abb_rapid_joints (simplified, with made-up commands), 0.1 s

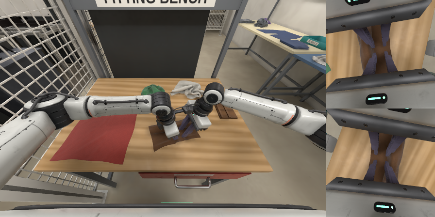R joints 66 41 -78 106 80 -77 -43, 424 -101 877, -2 27 -96, 96 26 5, 30. L joints 73 15 -90 101 67 -75 11, 410 -56 877, 12 -24 -96, -97 -25 -6, 30. Torso joints 402. Base. Head 0 49. Camera 147 0 1368, 66 0 -75, 0 -100 0
T_ROB_R: MoveAbsJ [65.7,41.0,-78.3,106.1,79.5,-77.2,-43.1], v10, fine, tool0;
T_ROB_R: g_MoveTo 30.2;
T_ROB_L: MoveAbsJ [72.7,15.4,-89.7,101.3,66.9,-74.6,11.1], v10, fine, tool0;
T_ROB_L: g_MoveTo 30.0;
Set_torso [402.0];
Set_base [0.0,0.0,0.0];
Set_head [0.0,48.7];

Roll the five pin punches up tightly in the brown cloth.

T_ROB_R: MoveAbsJ [65.7,40.4,-78.4,105.0,79.6,-77.4,-43.6], v50, fine, tool0;
T_ROB_R: g_MoveTo 32.7;
T_ROB_L: MoveAbsJ [72.6,15.6,-89.5,100.4,67.6,-74.4,10.3], v40, fine, tool0;
T_ROB_L: g_MoveTo 31.9;
Set_base [-0.1,0.0,0.0];
Set_head [0.0,48.6];
